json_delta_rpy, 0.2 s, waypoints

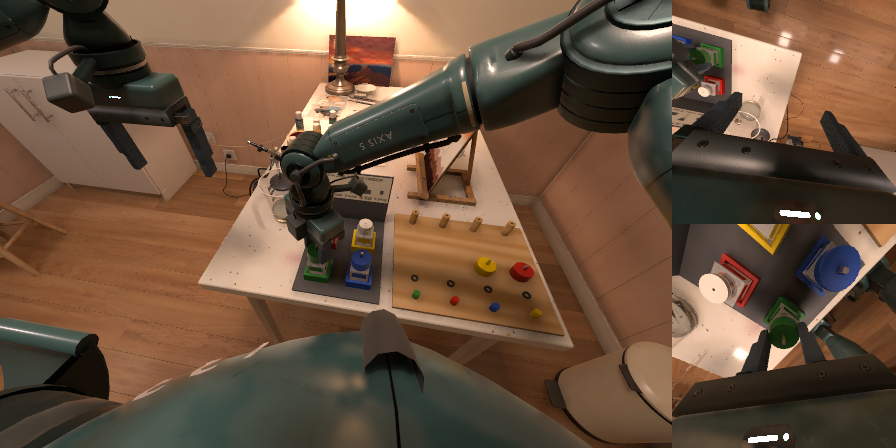R 393 98 90, 1 0 -100, -66 -75 -1, 38. L 390 314 271, 0 0 -100, 0 100 0, 110. Base. Camera 107 12 492, 66 11 -74, 16 -99 0

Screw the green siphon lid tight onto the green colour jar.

{"right": {"position": {"x": -0.5, "y": 0.5, "z": -2.0}, "rotation": {"roll": -0.1, "pitch": 0.3, "yaw": -27.4}, "grip": 0.31}, "left": {"position": {"x": 0.1, "y": 0.2, "z": -0.3}}, "base": {"forward": 0.0, "left": -0.1, "turn_left": 0.0}}
